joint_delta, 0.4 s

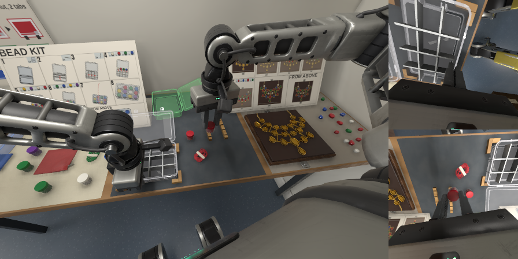R joints 102 54 -101 122 -85 85 -109, 369 -195 118, 1 0 -100, 7 100 0, 27. L joints 106 15 -121 118 -89 63 -6, 321 45 30, 2 5 -100, -97 26 0, 2. Torso joints 309. Base. Head -23 49. Camera 112 -31 429, 61 -26 -75, -39 -92 0

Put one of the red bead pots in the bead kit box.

R500500500500500500500495 L500500500500500500500522 B500500500
